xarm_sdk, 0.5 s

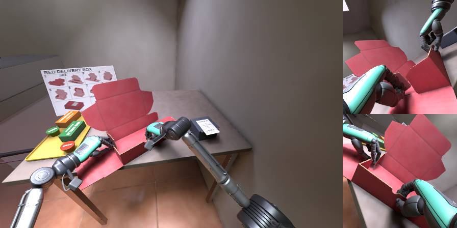R 535 -7 874, 17 11 -98, 82 53 20, 0, tips 19 53 120, 26 63 125, 7 63 124, -10 43 56, -22 42 51. L 557 189 851, 55 -43 -72, -61 39 -69, 0, tips 14 -39 123, 23 -47 125, 6 -48 125, -10 -41 60, -22 -41 55. Base. Head -10 26. Camera 157 -16 1286, 81 -16 -56, -18 -98 3
right.set_servo_cartesian([534.7, -7.2, 874.1, 168.2, 0.1, 122.7])
right.set_gripper_position(0)
right.move_thumb(18.5, 52.5, 119.5)
right.move_index(25.5, 62.9, 125.5)
right.move_middle(7.3, 63.2, 123.5)
right.move_ring(-10.1, 43.2, 56.0)
right.move_little(-22.1, 42.1, 51.1)
left.set_servo_cartesian([556.5, 189.0, 851.4, -136.2, -2.9, -125.0])
left.set_gripper_position(0)
left.move_thumb(14.0, -39.3, 122.9)
left.move_index(23.0, -46.9, 124.5)
left.move_middle(5.5, -48.2, 124.8)
left.move_ring(-9.5, -41.0, 59.9)
left.move_little(-21.6, -40.5, 54.5)
base.move(0.0, 0.0, 0.0)
head.move(-10.2, 25.7)

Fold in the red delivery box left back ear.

right.set_servo_cartesian([534.2, -8.6, 858.8, 170.0, 0.1, 122.6])
right.move_thumb(20.5, 78.6, 102.4)
right.move_index(20.2, 41.9, 116.5)
right.move_middle(5.6, 46.1, 115.7)
right.move_ring(-10.3, 42.6, 56.5)
right.move_little(-21.8, 42.1, 51.1)
left.set_servo_cartesian([599.9, 165.6, 854.6, -136.3, 0.1, -111.6])
left.move_thumb(14.7, -42.1, 122.2)
left.move_index(24.3, -50.1, 125.2)
left.move_middle(5.5, -47.9, 124.7)
left.move_ring(-9.6, -40.9, 59.9)
left.move_little(-21.2, -40.6, 54.3)
base.move(0.1, -0.1, 0.0)
head.move(-10.0, 25.8)
